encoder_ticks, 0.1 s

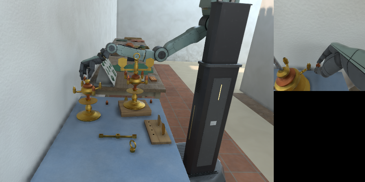R joints -89 52 50 6 -54 34, 38 861 218, -43 25 -87, 46 89 3, 5, tips 19 38 149, 21 71 150, 8 53 78, -14 50 70. Torso joints 654. Base. Camera -1229 831 602, 91 -23 -35, -23 -97 5
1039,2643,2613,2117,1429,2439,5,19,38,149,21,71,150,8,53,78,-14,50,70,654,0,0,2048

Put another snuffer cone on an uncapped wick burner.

1023,2681,2572,2130,1429,2421,0,20,44,147,22,64,149,8,53,78,-14,50,70,654,0,0,2048
